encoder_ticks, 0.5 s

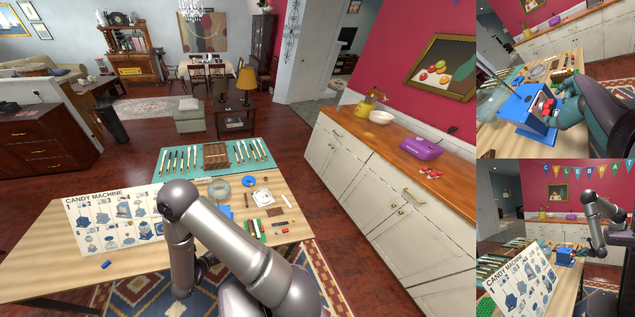R joints -47 66 21 117 103 -85 77, 347 158 95, 86 -10 -51, -12 -99 0, 35, tips 16 12 125, 15 81 126, 6 43 74, -10 40 66, -21 39 60. Torso joints 755. Base. Camera 24 139 853, 73 -15 -66, -20 -98 0
1509,2798,2289,3381,3219,1085,2920,35,16,12,125,15,81,126,6,43,74,-10,40,66,-21,39,60,755,0,0,2048

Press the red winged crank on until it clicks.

1509,2799,2289,3380,3219,1085,2920,10,15,28,124,15,63,125,6,43,74,-10,41,66,-21,39,60,755,0,0,2048
